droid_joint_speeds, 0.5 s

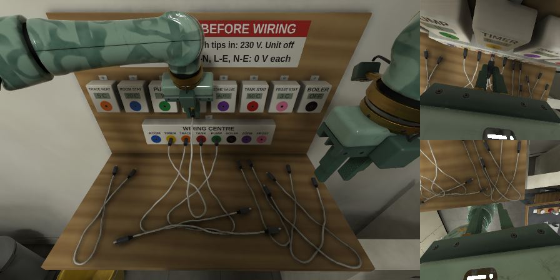R joints 135 55 -99 133 -101 109 -143, 344 -206 366, 14 2 -99, 8 -100 -1, 32. L joints 117 16 -99 84 117 -94 96, 578 46 342, 40 -2 -92, -1 -100 1, 13. Torso joints 345. Base. Head 0 39. Camera 150 0 592, 78 0 -63, 0 -100 0

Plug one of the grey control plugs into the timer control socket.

[0.00, 0.00, 0.00, 0.00, 0.00, 0.00, 0.00, 0.71, -0.02, -0.02, 0.01, -0.06, -0.01, 0.00, -0.05, 1.00, 0.000, 0.000, 0.000, 0.000, 0.00, 0.00]
